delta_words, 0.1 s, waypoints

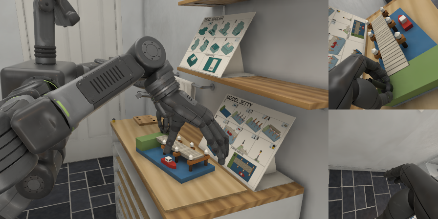R 64 242 517, 0 100 0, 97 0 -25, 96, tips 15 -12 123, 21 106 124, 4 106 125, -13 107 122, -28 104 102. L -2 451 1212, -1 100 1, -63 -1 77, 16, tips 16 -31 125, 24 -63 125, 6 -62 125, -10 -43 55, -22 -42 51. Base. Camera 1295, 0 27 96, 100 0 0

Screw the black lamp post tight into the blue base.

R down 1 L up 1 near 1 cw 37 close 15t501479493i498510497m500510496r500500500l500500500 B500500500
